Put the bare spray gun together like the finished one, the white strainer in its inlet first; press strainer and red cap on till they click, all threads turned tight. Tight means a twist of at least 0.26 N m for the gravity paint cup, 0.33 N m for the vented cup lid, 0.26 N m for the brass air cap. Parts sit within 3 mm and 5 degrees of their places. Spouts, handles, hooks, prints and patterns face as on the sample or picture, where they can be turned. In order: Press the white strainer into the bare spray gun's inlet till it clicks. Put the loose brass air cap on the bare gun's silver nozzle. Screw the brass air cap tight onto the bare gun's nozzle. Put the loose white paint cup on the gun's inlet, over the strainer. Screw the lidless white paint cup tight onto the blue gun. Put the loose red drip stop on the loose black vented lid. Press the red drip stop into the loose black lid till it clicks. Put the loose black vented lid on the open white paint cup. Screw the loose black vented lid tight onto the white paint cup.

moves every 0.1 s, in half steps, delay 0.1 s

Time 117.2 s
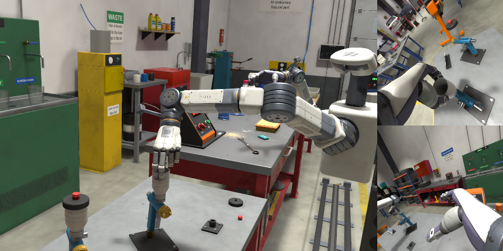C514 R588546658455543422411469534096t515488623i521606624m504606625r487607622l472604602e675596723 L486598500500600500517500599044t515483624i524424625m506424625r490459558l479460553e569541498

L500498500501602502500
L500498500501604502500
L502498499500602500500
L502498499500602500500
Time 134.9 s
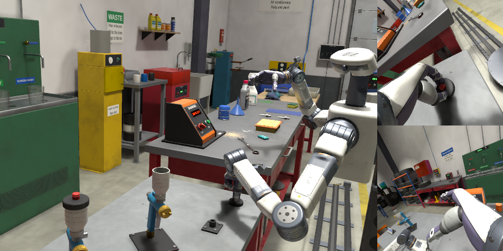C514 R588546658455543422411469534096t515488623i521606624m504606625r487607622l472604602e675596723 L558656590500600500484500401023t515472624i524435626m506434625r490460566l478461560e586631497

Lt500495500i500506500m500505500
hold
Lt500495500i500506500m500505500
Lt499495500i500507500m500505500
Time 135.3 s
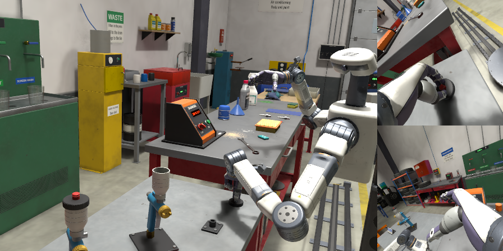C514 R588546658455543422411469534096t515488623i521606624m504606625r487607622l472604602e675596723 L558656590500600500484500401014t516468625i524440626m506439625r490460566l478461560e586631497

Lt499500500i500506500m500505500
Li500508500m500505500
Lt501495499i499504499m500501499
Lt501489497i499504498m500502498r500499499l501500499
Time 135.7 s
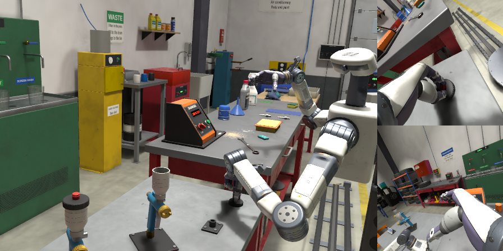C514 R588546658455543422411469534096t515488623i521606624m504606625r487607622l472604602e675596723 L558656590500600500484500401011t514470625i525444627m506443626r490460566l478461560e586631497

Lt502484496i498504497m500503498r500500497l501500497
Lt502487497i499502498m500503499
Lr500500497
L498496501i499505497m500504498r500500497l501500497
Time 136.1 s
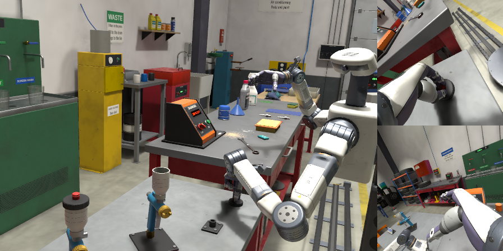C514 R588546658455543422411469534096t515488623i521606624m504606625r487607622l472604602e675596723 L558656590500600500484500401009t515466625i524443626m506442626r490460563l479461557e586631497

L500488500i499507498
L500488500i498508497m500505497r500500497
L500492500t501489496r500499497l500500498
Ll500500498
